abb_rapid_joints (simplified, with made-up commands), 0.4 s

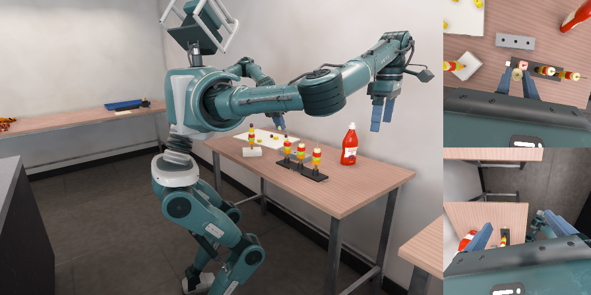R joints 109 64 -91 85 97 -107 82, 468 -409 306, 0 0 -100, -87 -50 0, 110. L joints 103 20 -101 122 -105 89 117, 396 49 193, 41 12 -91, 27 -96 -1, 24. Torso joints 305. Base. Camera -161 -979 518, 24 91 -34, 96 -28 -6
T_ROB_R: MoveAbsJ [108.8,64.1,-90.8,85.4,97.3,-106.7,82.5], v10, fine, tool0;
T_ROB_R: g_MoveTo 110.0;
T_ROB_L: MoveAbsJ [103.4,20.4,-101.4,121.7,-105.0,89.3,117.2], v10, fine, tool0;
T_ROB_L: g_MoveTo 23.7;
Set_torso [304.7];
Set_base [0.0,0.0,0.0];

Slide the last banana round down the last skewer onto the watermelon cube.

T_ROB_L: MoveAbsJ [103.2,16.3,-100.1,119.4,-104.0,90.1,118.6], v60, fine, tool0;
T_ROB_L: g_MoveTo 23.2;
Set_base [-0.1,0.1,0.0];
